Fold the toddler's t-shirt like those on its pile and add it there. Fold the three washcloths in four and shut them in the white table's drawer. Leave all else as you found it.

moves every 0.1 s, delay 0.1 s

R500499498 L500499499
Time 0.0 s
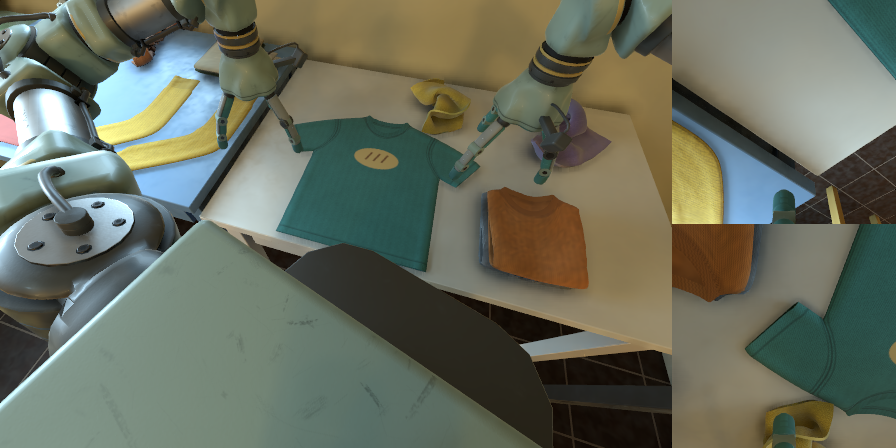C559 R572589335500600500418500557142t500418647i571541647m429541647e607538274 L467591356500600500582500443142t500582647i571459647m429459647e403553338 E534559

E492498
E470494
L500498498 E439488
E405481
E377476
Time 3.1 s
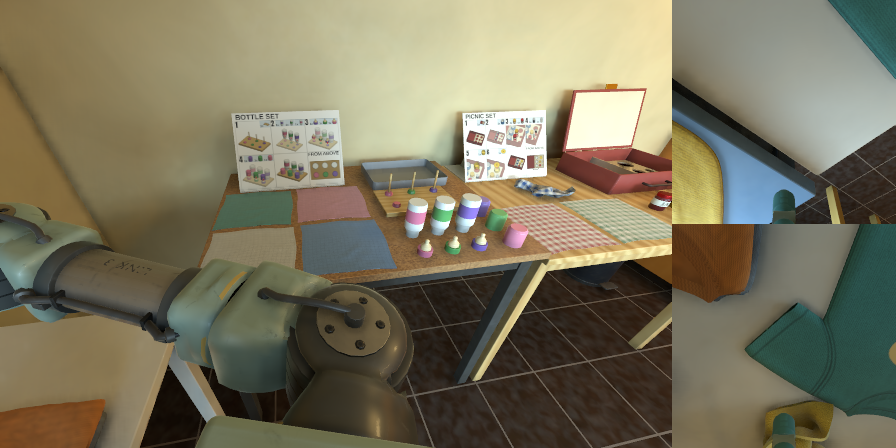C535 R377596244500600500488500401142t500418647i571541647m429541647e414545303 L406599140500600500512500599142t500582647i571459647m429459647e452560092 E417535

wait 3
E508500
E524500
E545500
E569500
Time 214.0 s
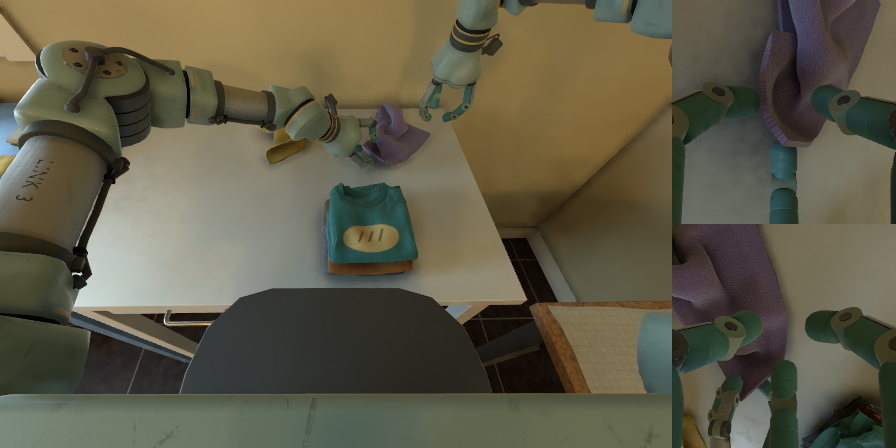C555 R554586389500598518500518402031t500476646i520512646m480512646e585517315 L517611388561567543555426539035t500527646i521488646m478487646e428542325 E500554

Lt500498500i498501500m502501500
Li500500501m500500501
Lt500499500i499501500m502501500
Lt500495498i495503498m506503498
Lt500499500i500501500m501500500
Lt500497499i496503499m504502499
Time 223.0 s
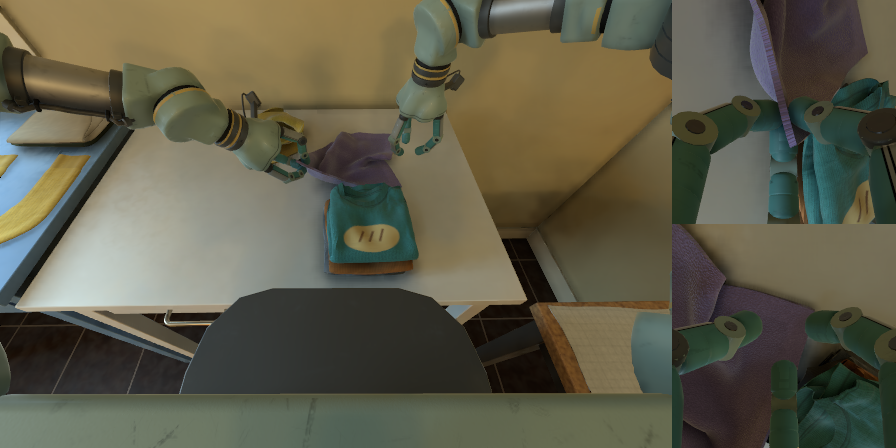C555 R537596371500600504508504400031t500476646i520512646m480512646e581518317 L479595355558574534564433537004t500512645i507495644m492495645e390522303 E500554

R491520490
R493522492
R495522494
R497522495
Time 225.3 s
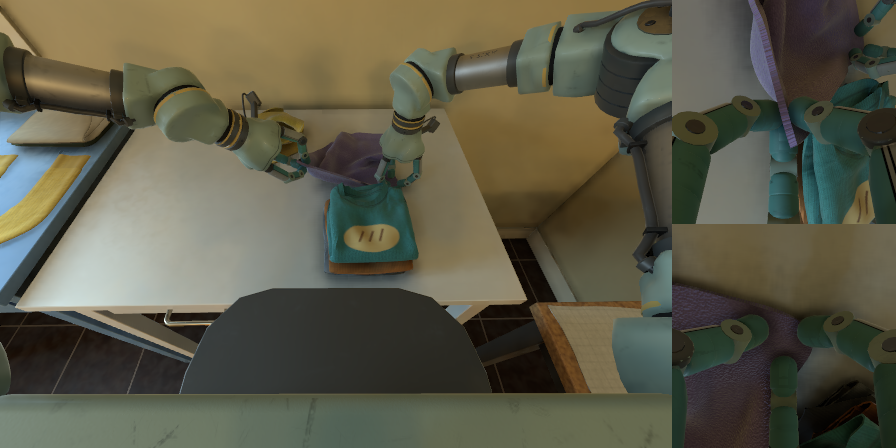C555 R532617366500600500510500400018t500482645i514508644m486508644e579529321 L479595355558574534564433537004t500512645i507495644m492495645e390522303 E500554

Rt500504499m505497498
Rt500503499i497498499m504498499
Rt500503499i497498499
Rt500503500m502499500
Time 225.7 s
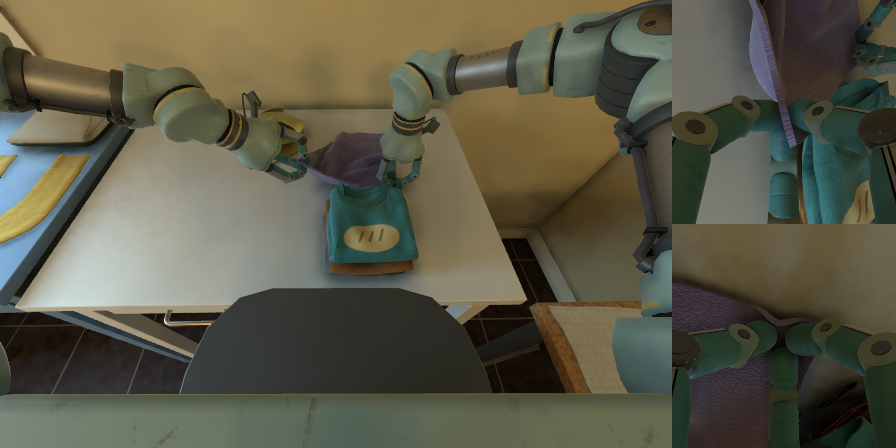C555 R532617366500600500510500400006t500486643i509505642m492504642e579529321 L479595355558574534564433537004t500512645i507495644m492495645e390522303 E500554

Rt500503500
Ri497498499m502499500
Rt500504499
Ri496497498m502499499
Rt500504499m503499499
Rt500504499
R500500499i496496498m503498499
Rt500503499
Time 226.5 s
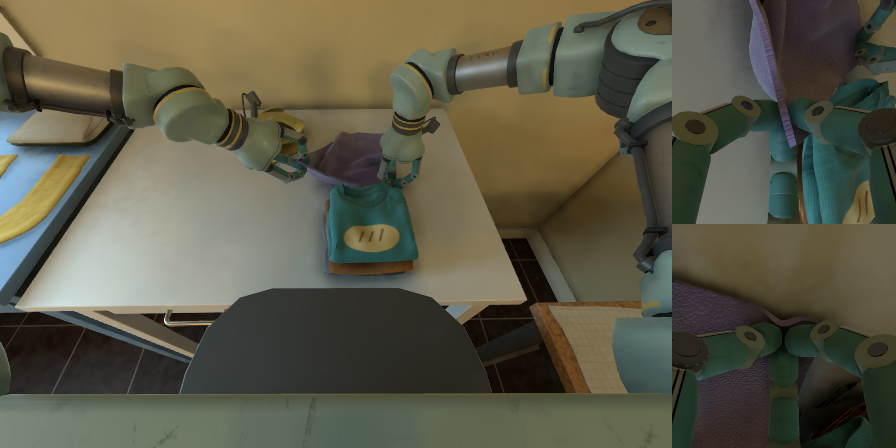C555 R532617366500600500510500400002t500490644i507505643m494503642e579529321 L479595355558574534564433537004t500512645i507495644m492495645e390522303 E500554

Rt500503499i495497498m503498499
Rm504499499
hold
Rt500503499m504498498
Ri495497498m504498498
Rt500503499
Rm505498498
Rt500504498
R500497499i494497497 L500498499
R500494500 L500497500
R500490501 L500496502
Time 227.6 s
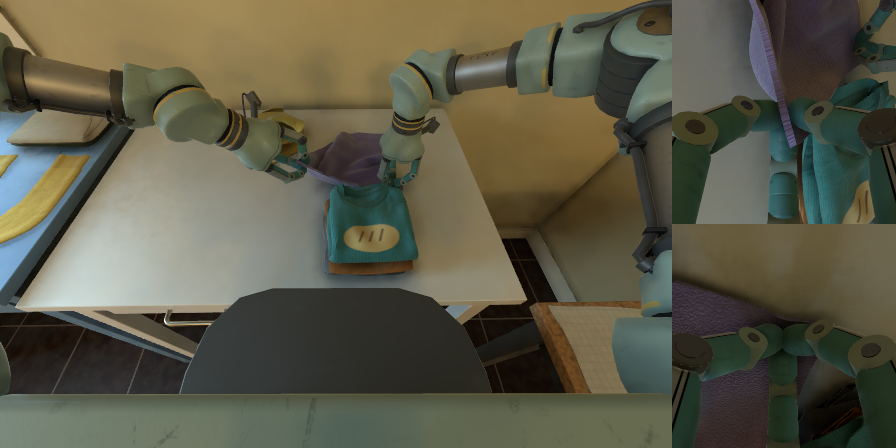C555 R532617366500600500510500400000t500491644i506503644m494502643e579529321 L479595355558574534564433537004t500512645i507495644m492495645e390522303 E500554

R500486502500501500500 L500495503
R499483503 L500495503
R499481503500502500500t500498502i502501503m498502503 L499494503
R499479504t500500502i500501503m499501503 L499494504
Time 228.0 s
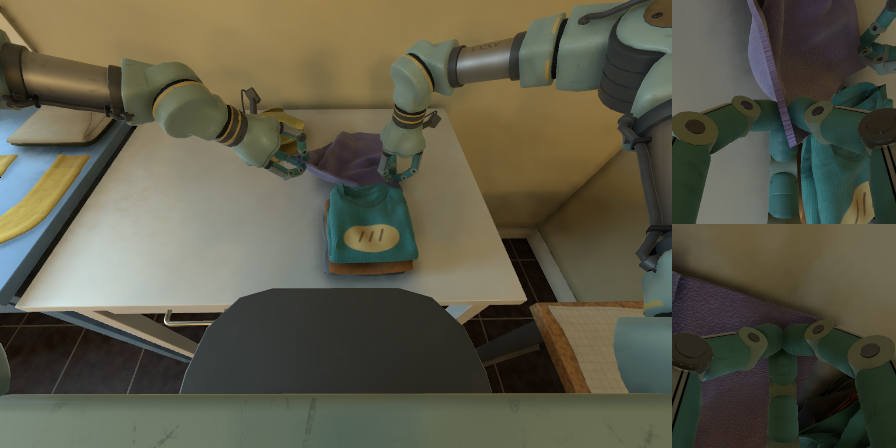C555 R532613367500600500509500400000t500491644i506503644m494503643e579527321 L479594356558574534564433537004t500512645i507495644m492495645e390521303 E500554

R500478504500502500500t500501502i499500502m500501502 L499493505
R500478503500502500500t500503501i496498501m503499501 L499492505
R499477503t500504500i496498500m504498500 L499491505
R500479501501502500500t500502500i498499499m501500500 L499492504
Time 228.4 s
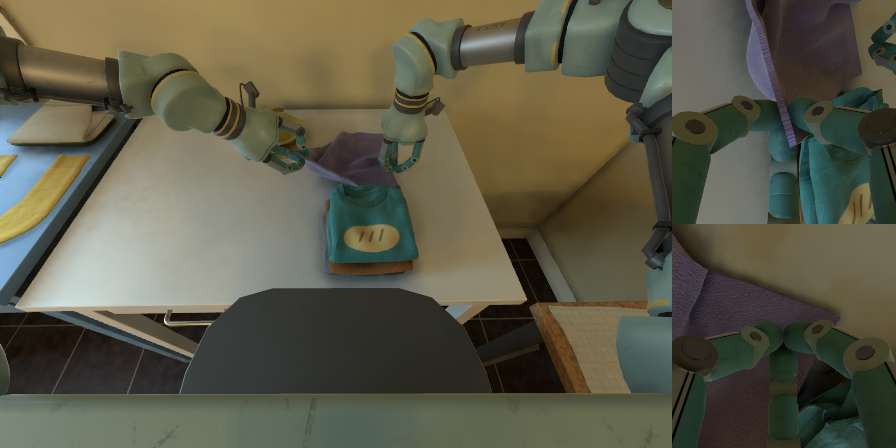C555 R532607368500600500507500400001t500491647i507504647m492504647e578524320 L479592358558574534564433537004t500512645i507495644m492495645e390521303 E500554

R500486500t500505498i493496496m506497497 L500494502
hold
hold
Rt500505498m506497497
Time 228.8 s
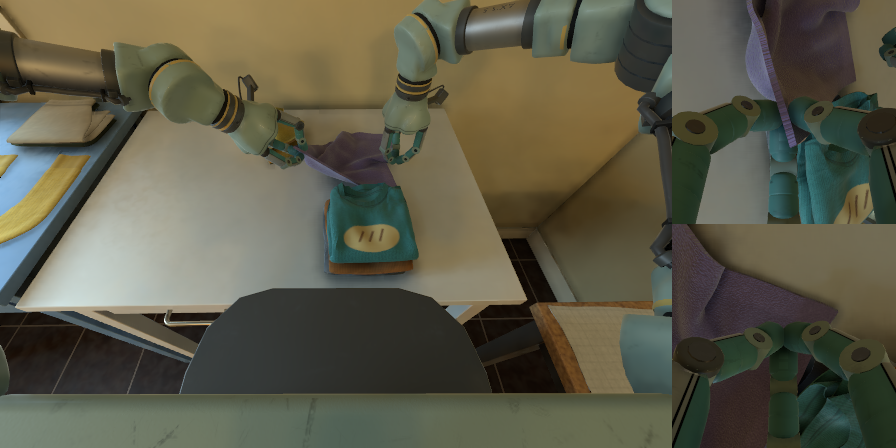C555 R532602369500600501505501400000t500492647i506504647m493504647e578521319 L478590360558574534564433537004t500512645i507495644m492495645e390521303 E500554

E500495
E500477
E500456
E500445
E500455
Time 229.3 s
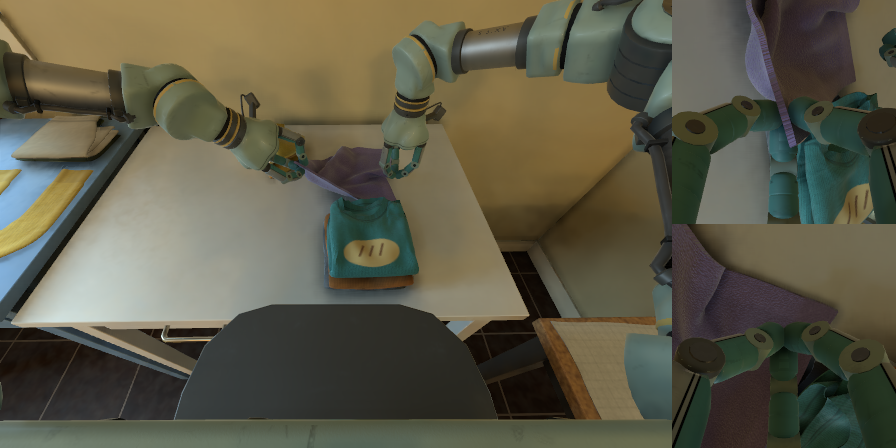C552 R532602368500600501505500400000t500493647i506504647m493504647e578522318 L478591359558574534564433537004t500512645i507495644m492495645e390522302 E500550

hold
hold
hold
hold
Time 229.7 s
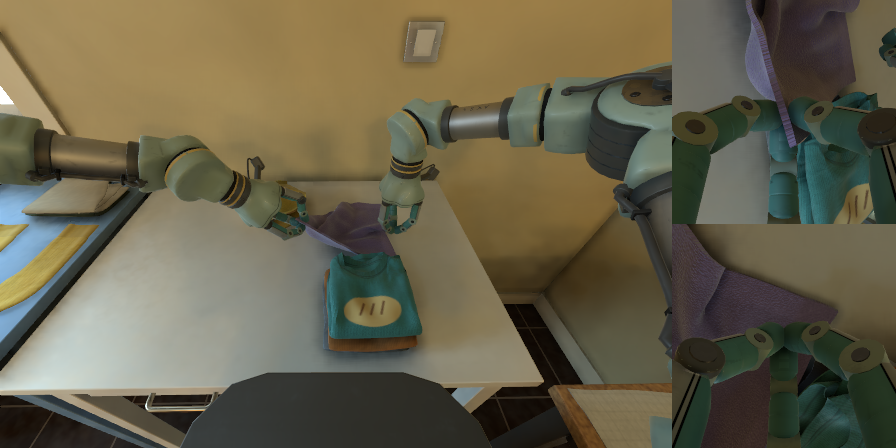C542 R531607362500600500504500400000t500493647i506504647m493504647e577526312 L478595353558574533564433537004t500512645i507495644m492495645e389526297 E500541

hold
Rt500504498m505497497
Ri494497497
R500499498t500497499i500500499m499500499
Rt500481501i515509501m485509501
R499500497500501500500t500472500i527516500m473515500
R499501497t500473500i527516500m474516500
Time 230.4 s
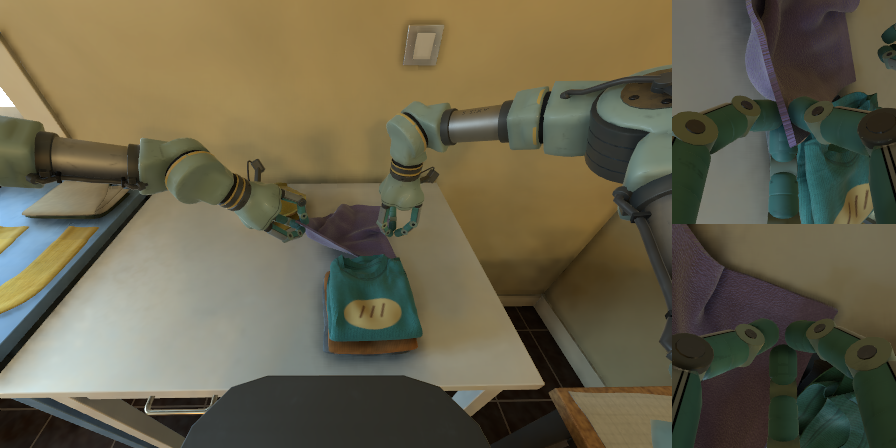C542 R531607362500600500504500400015t500482648i512507648m487507647e577527312 L478595353558574533564433537004t500512645i507495644m492495645e389526297 E500541

R498502495500502500500t500482499i519510499
R498503495
R498503494500502500500
R498503494
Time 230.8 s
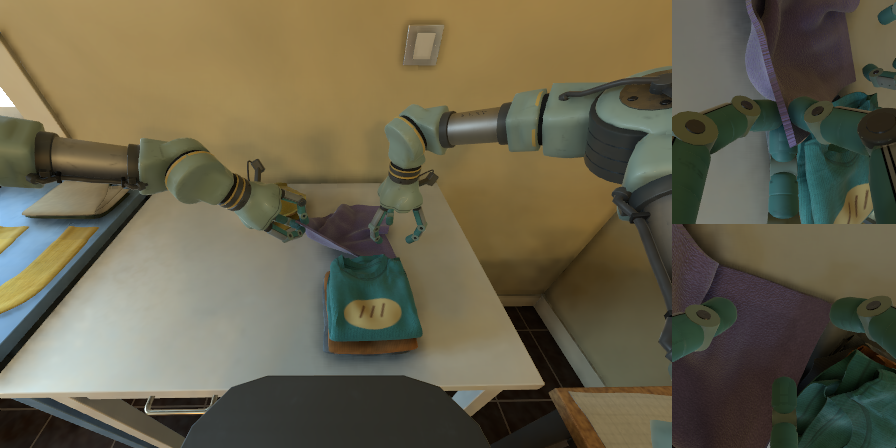C542 R530608361500600500502500400065t500459647i535520647m465520647e577527312 L478595353558574533564433537004t500512645i507495644m492495645e389526297 E500541

R497503494500502500500
R497503494
R497503495500502500500
R498503494500502500500
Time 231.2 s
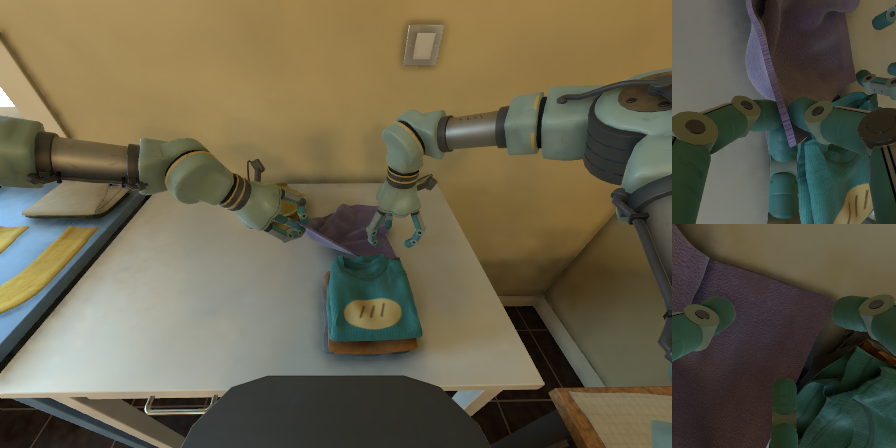C542 R529610359500600500500500400066t500459647i536520647m465521647e577527312 L478595353558574533564433537004t500512645i507495644m492495645e389526297 E500541

R498503494500502500500
R498503494500502500500
R498503495500502500500
R498503495500502500500
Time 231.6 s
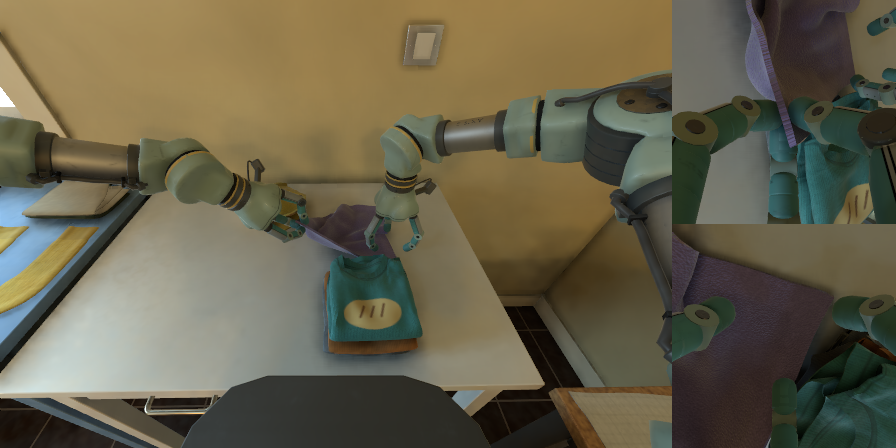C542 R529611358501600500498500400066t500459647i536520647m465521647e577528312 L478595353558574533564433537004t500512645i507495644m492495645e389526297 E500541

R498503495500502500500
R498503496
R499503497500502500500
R499503497
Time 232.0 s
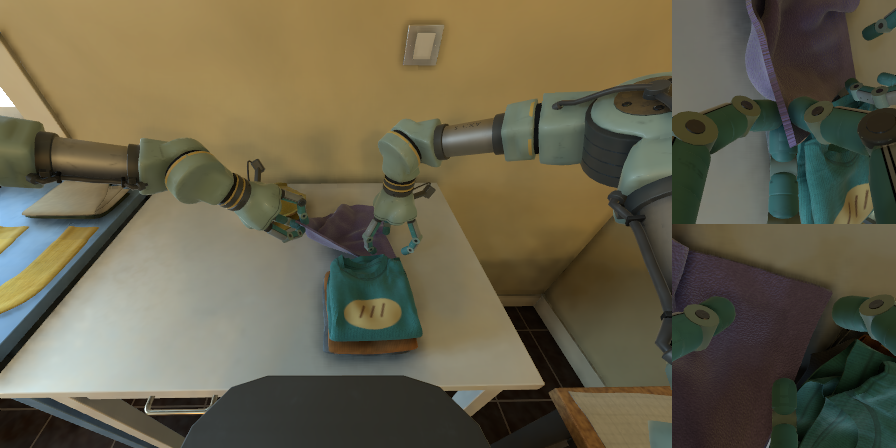C542 R528613356501600500496500400066t500459647i536520647m465521647e577528312 L478595353558574533564433537004t500512645i507495644m492495645e389526297 E500541

R500503498500502500500
R500503498
hold
R500502499
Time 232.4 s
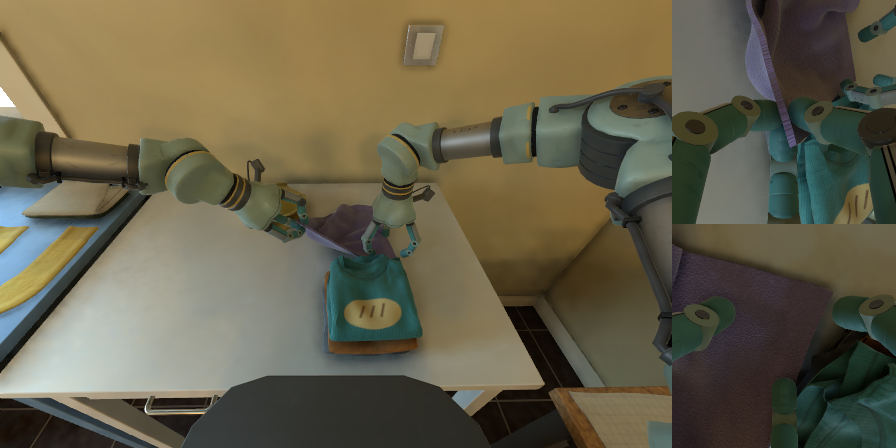C542 R527614356501600500494500400066t500459647i536520647m465521647e577529312 L478595353558574533564433537004t500512645i507495644m492495645e389526297 E500541

hold
R501502499
R501501499
R501502498
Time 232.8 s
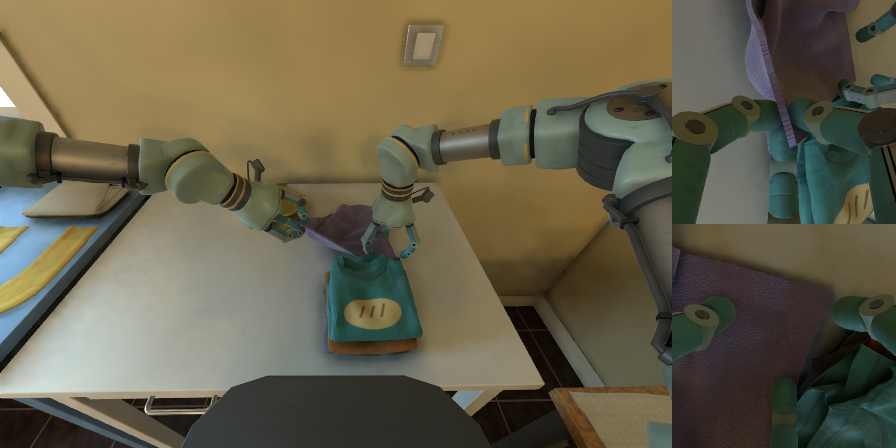C542 R527615356501600500494500400066t500459647i536520647m465521647e577530313 L478595353558574533564433537004t500512645i507495644m492495645e389526297 E500541

R500502499
R500503499
R500504499
R500506499
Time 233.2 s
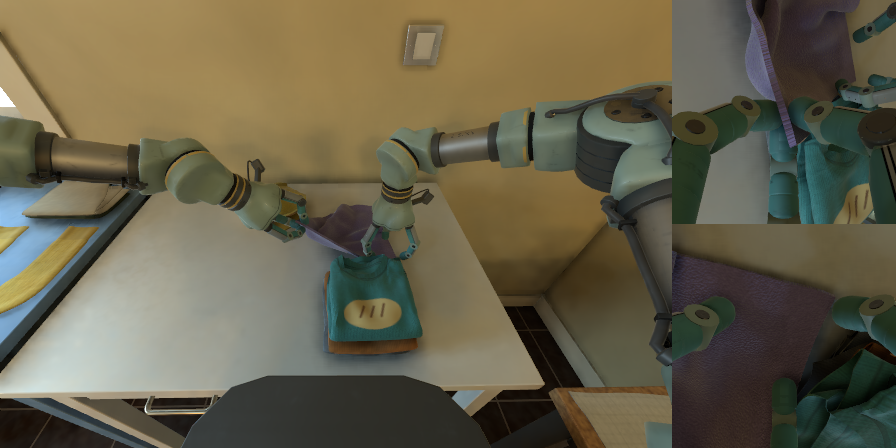C542 R527616356501600500494500400066t500459647i536520647m465521647e577530313 L478595353558574533564433537004t500512645i507495644m492495645e389526297 E500541

R501508498
R501509498
R501509498
R500509499
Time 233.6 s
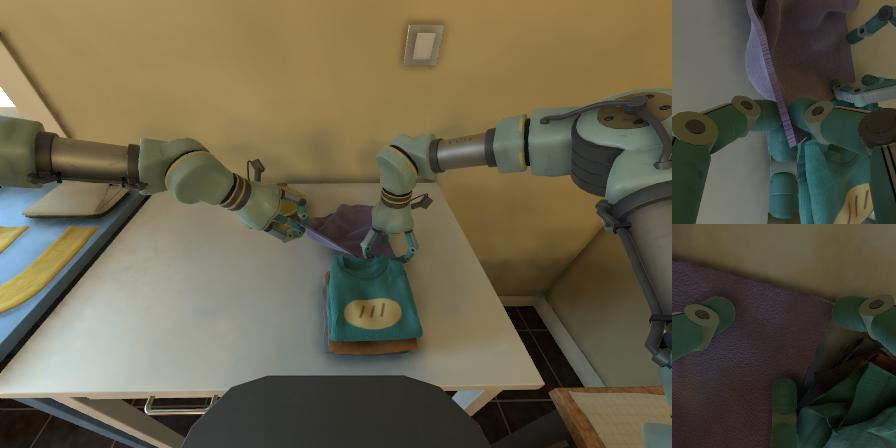C542 R527619356501600500494500400066t500459647i536520647m465521647e577532313 L478595353558574533564433537004t500512645i507495644m492495645e389526297 E500541

R500507499
R500505499
R501503499
hold
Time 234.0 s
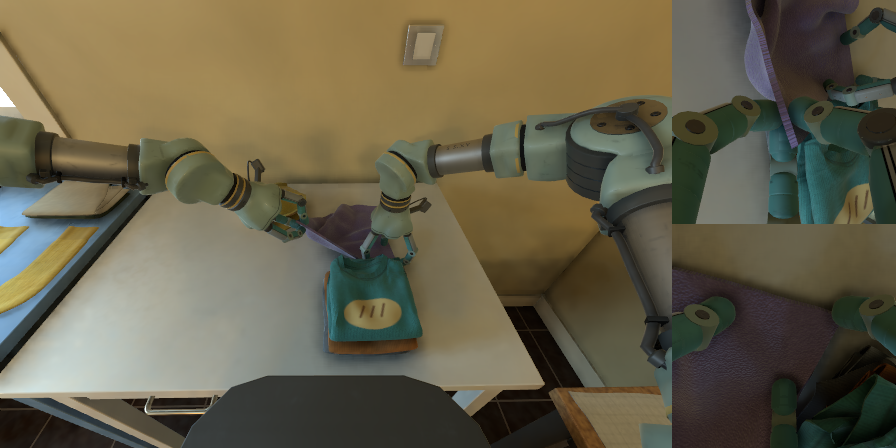C542 R527622356500600500494500400066t500459647i536520647m464521647e577534314 L478595353558574533564433537004t500512645i507495644m492495645e389526297 E500541

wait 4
Rt500501500i499500500
Rt500506499i492496498m507496499
Rt500511497i486492496m514492497
Rt500515496i482490494m519489495
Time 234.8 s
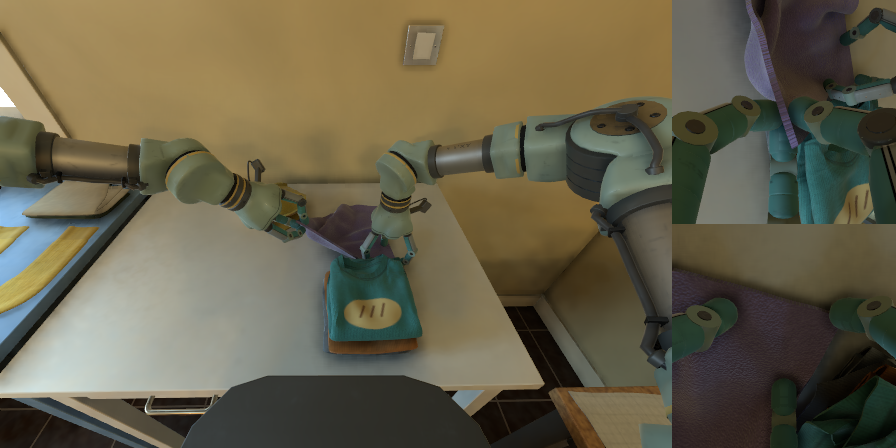C542 R527622356500600500494500400061t500462646i532518646m466519646e577534314 L478595353558574533564433537004t500512645i507495644m492495645e389526297 E500541

Ri487493496m515492496
Rt500505500i495497500m506497499
Ri501500502m500500501
Rt500499502i503501502m497502502
Rt500496502i506503503m494503503
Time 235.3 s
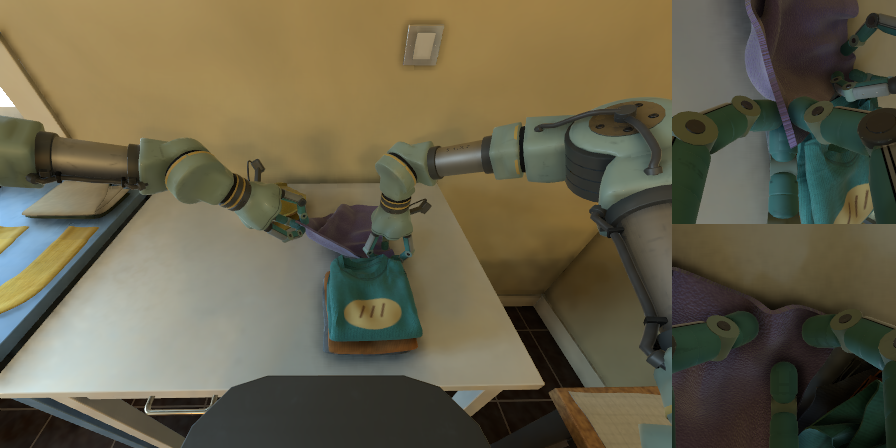C542 R528622356501600500494500400031t500474644i519511643m480511643e577535314 L478595353558574533564433537003t500512645i507495644m492495645e389526297 E500541

Rt500492502i510506503m491505503
Rt500491502i510506503m491505503
Rt500492502i509506502m491505502
Rt500494501i508505501m492505501
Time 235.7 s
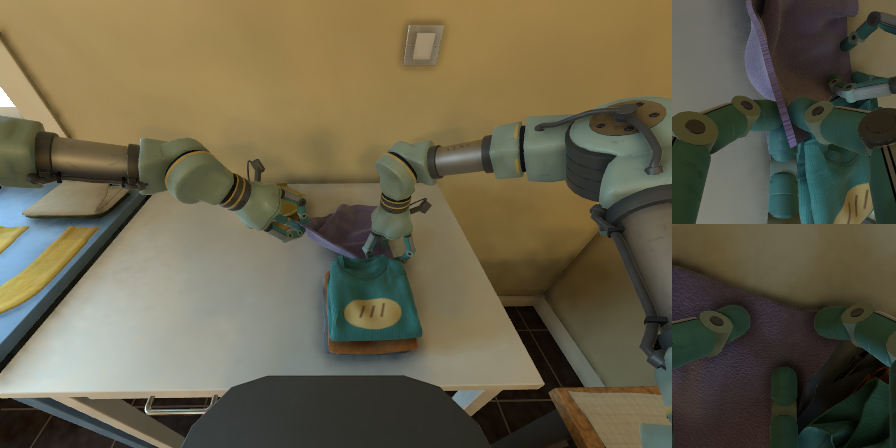C542 R528622356501600500494500400046t500467646i526515646m474515646e577534314 L478595353558574533564433537003t500512645i507495644m492495645e389526297 E500541

Rt500495501i507504501m492504501
Ri506503501m493504501
Rt500503499i496497499m503498499
Rt500510497i487492496m512493497
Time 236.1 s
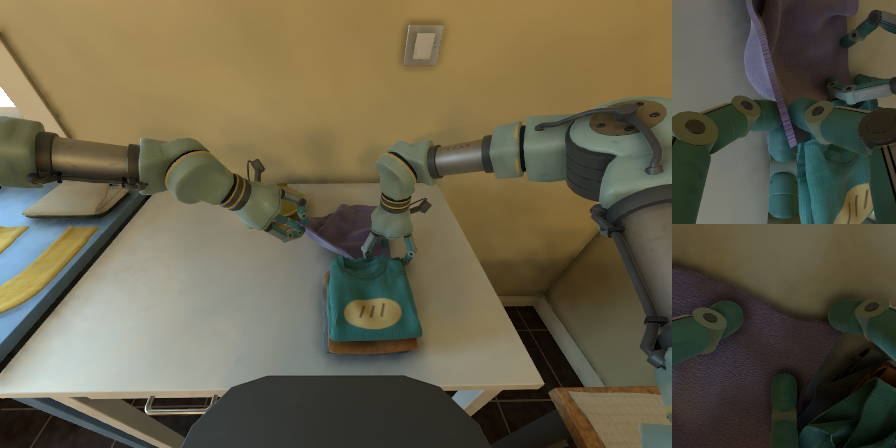C542 R528622356501600500494500400058t500464647i533520647m469518646e577534314 L478595353558574533564433537003t500512645i507495644m492495645e389526297 E500541

Rt500515496i480488493m518489494
Rm516491494
Rt500509498i488493496m512493496
Rt500504500i496498500m504498500
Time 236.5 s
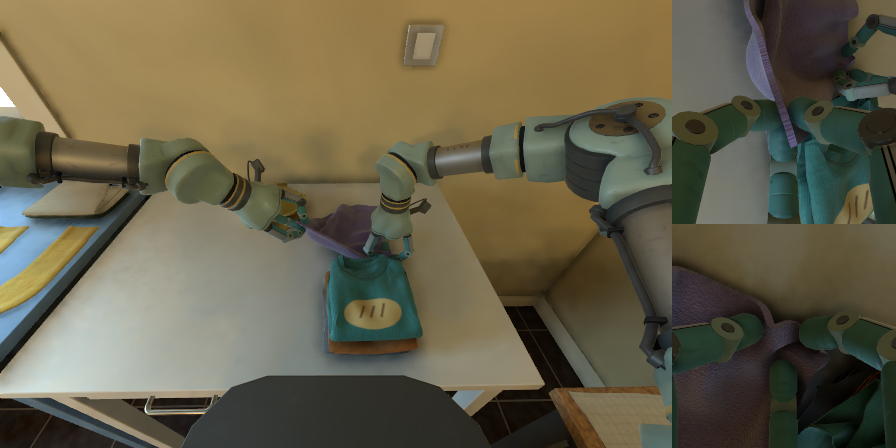C542 R527622356501600500494500400023t500478643i515509641m484509641e577534314 L478596353558574533564433537004t500512645i507495644m492495645e389526297 E500541

Rt500501501i500500502m500500502
R500499499t500496502i506504504m494504504
Rt500492503i511506505m489506505
Rt500491503i511507504m489507504
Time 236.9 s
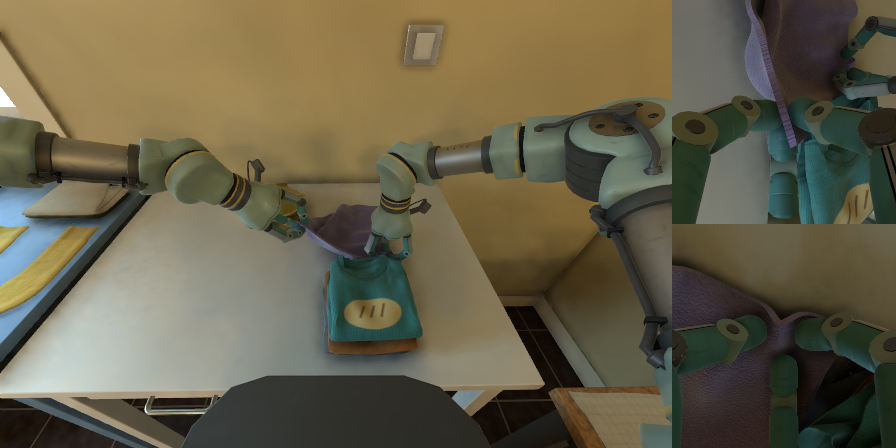C542 R527622356501600500494500400022t500479644i515509643m485509643e577534314 L478595353558574533564433537003t500512645i507495644m492495645e389526297 E500541

Rt500492503i509505503m490505503
Rt500493502i508504502m492505502
Ri506503501m493504501
Rt500495501m494503501
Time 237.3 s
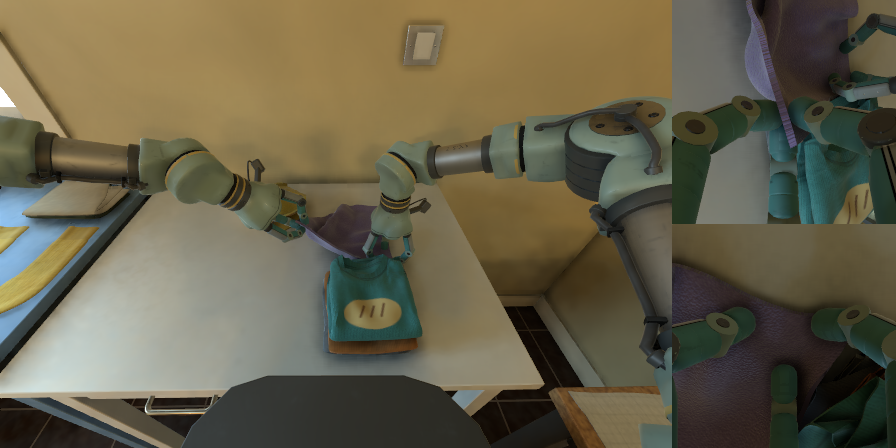C542 R527622356501600500494500400041t500471647i524514646m476514646e576534314 L478595353558574533564433537003t500512645i507495644m492495645e389526297 E500541

Rt500503499i496498499m503498499
Rt500509497i488493496m511493496
Rt500514495i482490493m517490493
Rt500512496i485491494m515491494
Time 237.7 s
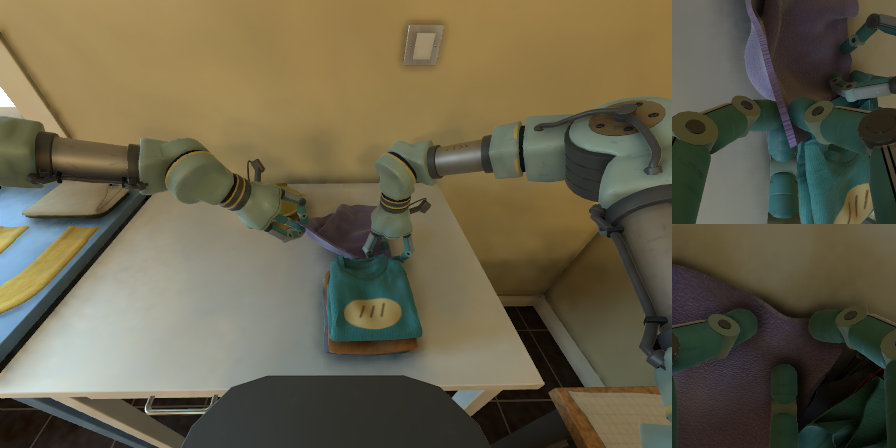C542 R527622356501600500494500400031t500475645i519511645m480511644e576534314 L478595353558574533564433537003t500512645i507495644m492495645e389526297 E500541

Rt500508497m510494496
Rt500504500i497498500m504498500
Ri498499501m502499501
Rt500500502i501501502m499501502
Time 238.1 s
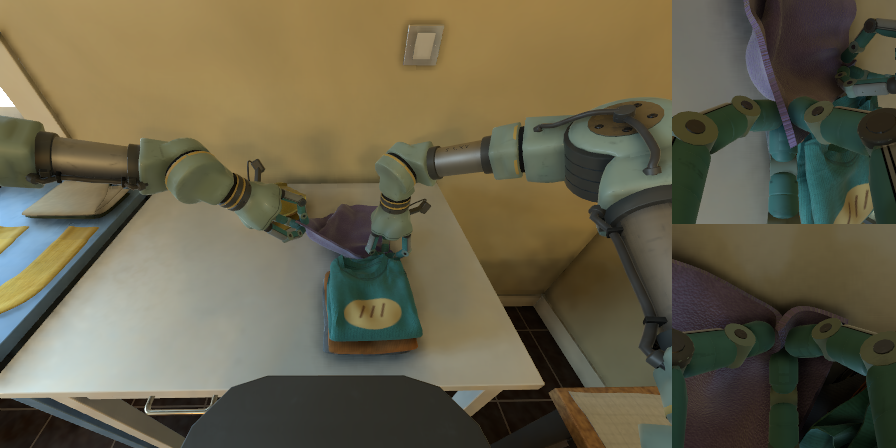C542 R527623356501600500494500400007t500485642i508505641m491505640e576535314 L478595353558574533564433537003t500512645i507495644m492495645e389526297 E500541

Rt500502500i499499500m501499500
Rt500501501i501500501m499501502
Rt500503500i498499500m502499500
Rt500502500i499499500m501499500
R501500499t500506498i494496497m506496497
hold
Rt500507497i493495496m507496496
Rt500507497i492495496m508496496
hold
Rt500508497
Rm508495496
Ri491495495
Rt500508496i491494495m509495495
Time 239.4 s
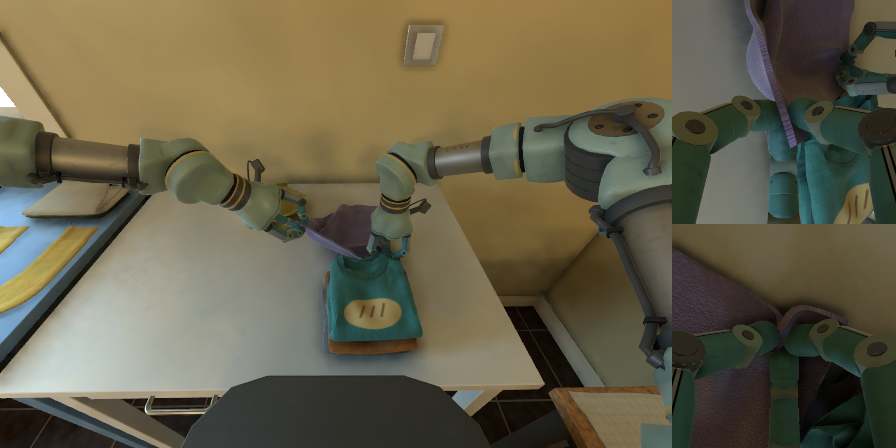C542 R527622356501600500494500400004t500488645i507505643m493504643e577535314 L478595353558574533564433537003t500512645i507495644m492495645e389526297 E500541

Rt500509496
hold
hold
Ri490494495m509494495
hold
Ri490494494
Rt500510495m510494494
Ri490494494
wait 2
R501499499
R501496501 L500498500
R501493504 L500497502
R501490507 L499497503
R501487509 L499496503
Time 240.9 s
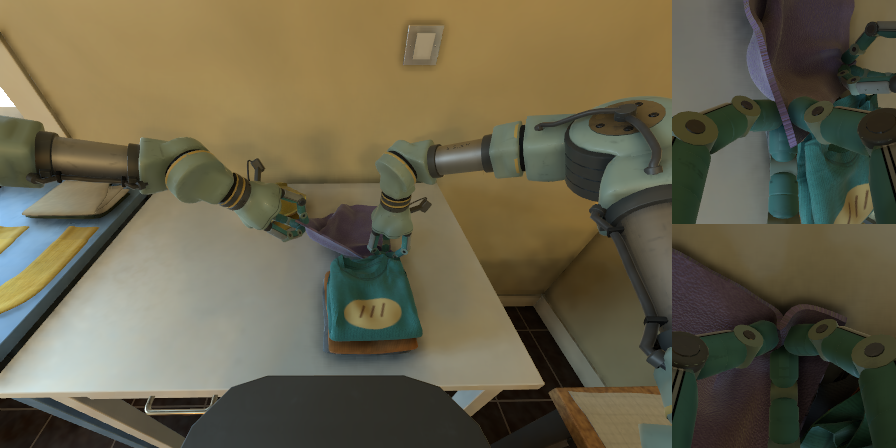C542 R528622357501600500494500400003t500488645i507505643m493504643e576534314 L478595353558574533564433537003t500512645i507495644m492495645e389526297 E500541

R501485510500501501500 L499496504
R501483510 L499496505
R502482511 L499496505
R502482510 L499496504
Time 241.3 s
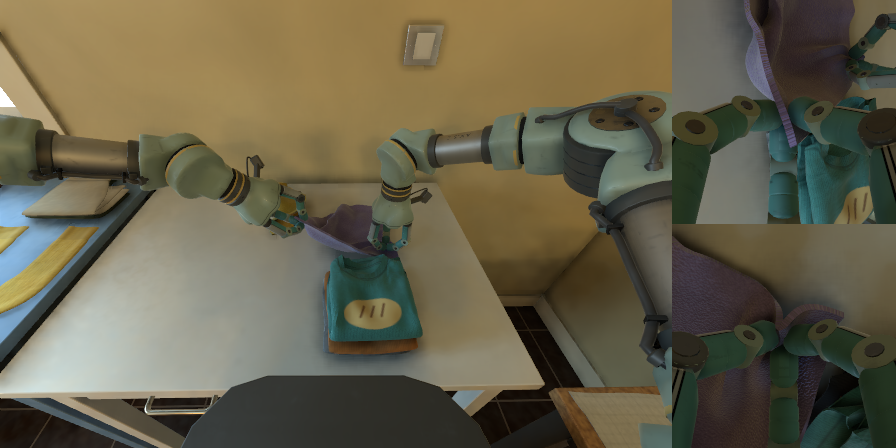C542 R528617360500600500493500400003t500488645i507505643m493504643e575533314 L477594355558574533564433537003t500512645i507495644m492495645e389527297 E500541

R502481508 L498495504
R502478505501500500500 L498494505
R503475503502501499500 L498492505500500501500
R503471501503501500500 L498488505499501501500
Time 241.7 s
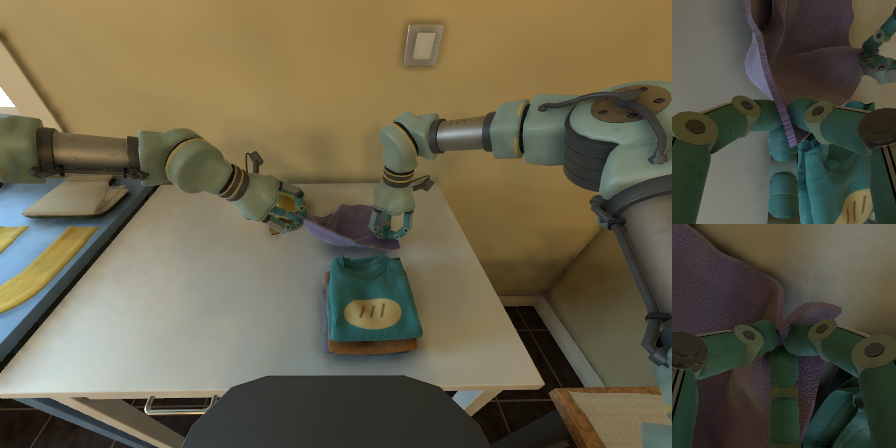C542 R528611364500600500493500400003t500488645i507504643m493504643e574530314 L476593357558574533564433537003t500512645i507495644m492495645e389527297 E500541

R504466500504501500500 L498484506499501502500
R504461500505501500500 L498480506499501502500
R504457499505501500500 L499476506499501502500
R504454499505501500500 L498473505499501502500
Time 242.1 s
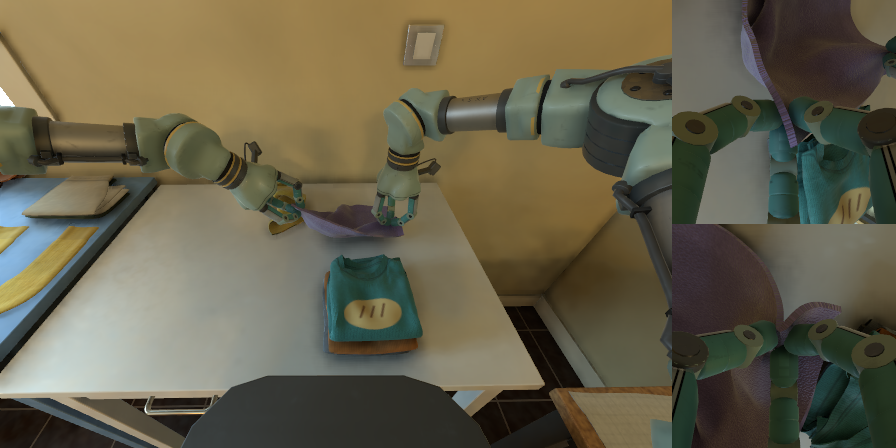C542 R529600365500600504492504400003t500488645i507504643m493504643e575523311 L475589360557576532566435537003t500512645i507495644m492495645e389526297 E500541

R504452499505501500500 L498470505499501502500
R504451499504501500500 L498468505499501502500
R503451498504501500500 L498467504499501502500
R502453498505502500500 L498466502499501502500
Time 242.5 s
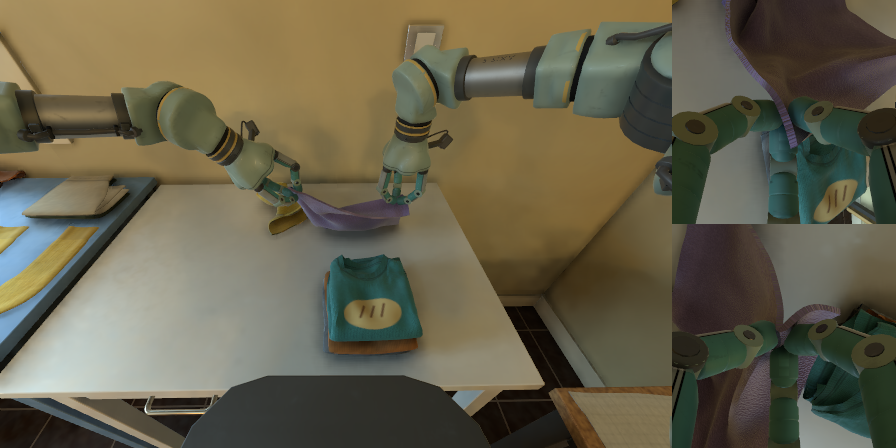C542 R531585365500599510491510401003t500488645i507504643m493504643e577514306 L474580362556577530568437537003t500511645i507495644m492495645e391523296 E500541

R501454498506502500500 L498466500499501502500
R501455497507502500500 L498464499499501502500i493505496
R500456495507502501500 L498462498499500502500
R500456494507503501500 L498459498499500502500e510479495
